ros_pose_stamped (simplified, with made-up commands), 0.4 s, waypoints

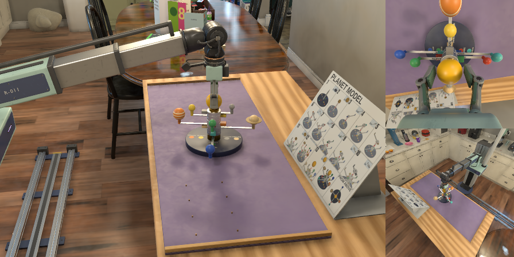R 852 32 171, 0 0 -100, 19 98 0, 62. Camera 594 -1371 819, 12 88 -47, 99 -14 -2
pose: {position: {x: 0.8520, y: 0.0317, z: 0.1706}, orientation: {x: -0.097, y: -0.995, z: 0.001, w: 0.002}}
gripper: {position: 0.0624}

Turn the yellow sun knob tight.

pose: {position: {x: 0.8519, y: 0.0314, z: 0.1705}, orientation: {x: -0.094, y: -0.996, z: 0.001, w: 0.002}}
gripper: {position: 0.0248}
